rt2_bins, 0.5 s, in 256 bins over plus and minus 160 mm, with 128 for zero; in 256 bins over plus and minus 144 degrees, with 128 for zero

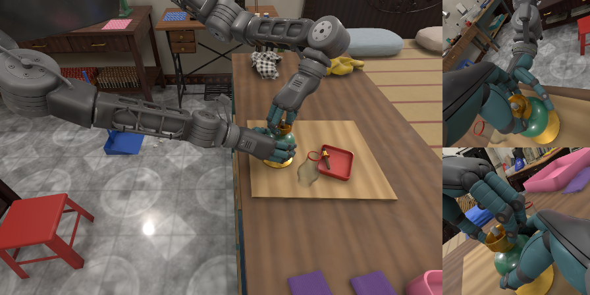R 613 271 84, 5 89 -45, 100 -5 0, 75, tips 15 2 125, 21 91 126, 4 92 125, -12 87 122. L 612 273 135, 1 0 -100, 0 100 0, 41, tips 15 -18 124, 24 -73 125, 6 -75 125, -10 -42 56. Base. Camera 870 -175 541, -53 47 -70, 68 73 -2

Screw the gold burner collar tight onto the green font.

0 128 128 128 128 128 128 96 128 128 128 128 129 128 128 128 128 128 128 128 128 130 129 128 128 113 186 128 128 128 128 128 128 128 128 128 128 127 127 128 128 128
